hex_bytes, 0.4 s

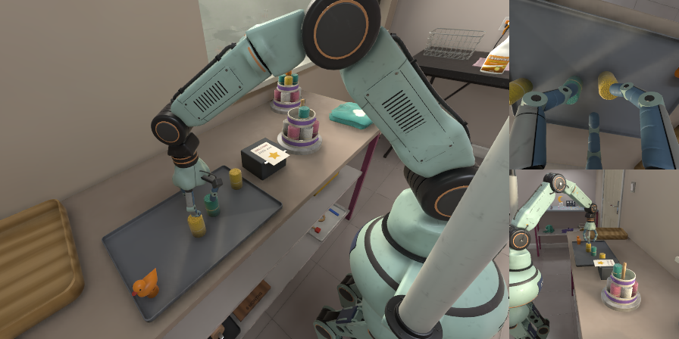R -179 481 441, 2 100 0, -89 2 -46, 55, tips 0 -36 147, 31 17 147, -31 18 147. Base. Camera 595, -3 64 77, 100 5 0

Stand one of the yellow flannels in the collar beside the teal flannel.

86D90883A7FC7F97F89E3800800800800800800800800800800800800
